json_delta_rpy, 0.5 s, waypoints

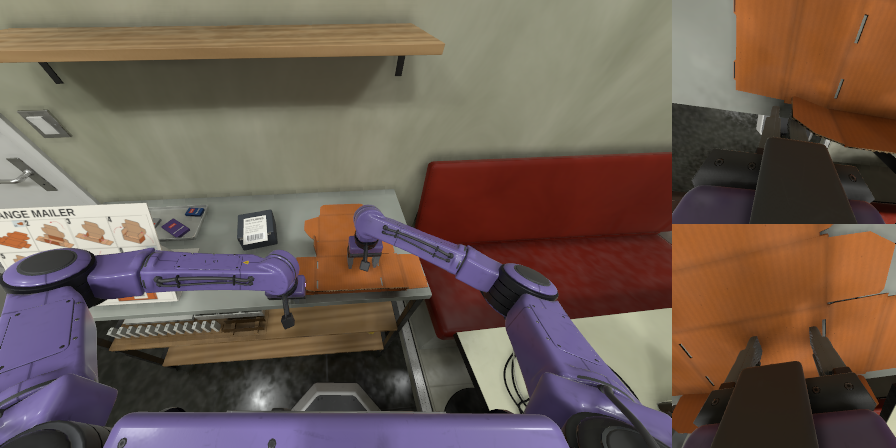R 510 -84 15, 0 0 -100, 6 -100 0, 70. L 386 128 27, 14 1 -99, 4 -100 0, 14. Base. Camera 125 1 661, 65 0 -76, 0 -100 0

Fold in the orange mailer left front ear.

{"right": {"position": {"x": -0.5, "y": -0.5, "z": -8.5}, "rotation": {"roll": -0.2, "pitch": 0.3, "yaw": 0.5}}, "left": {"position": {"x": 60.7, "y": -27.2, "z": -3.3}, "rotation": {"roll": -6.3, "pitch": 0.5, "yaw": -33.0}}, "base": {"forward": 0.2, "left": 0.0, "turn_left": 0.0}}
